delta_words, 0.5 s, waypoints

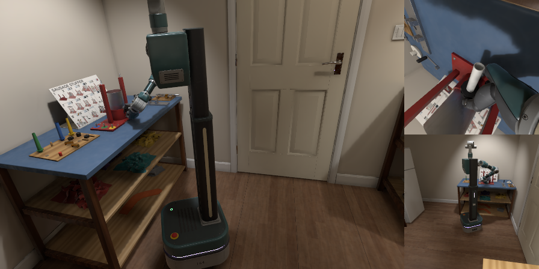R -540 509 1555, -75 -12 65, 8 96 27, 46, tips 15 16 125, 24 76 126, 6 77 126, -10 41 66, -22 39 60. Base. Camera 1349, -3 43 90, 100 7 0

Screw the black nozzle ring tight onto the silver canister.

R left 1 up 2 tipnear 27 tipleft 8 close 18t502523496i499487497m500488496r500500495l502501495 B500500500
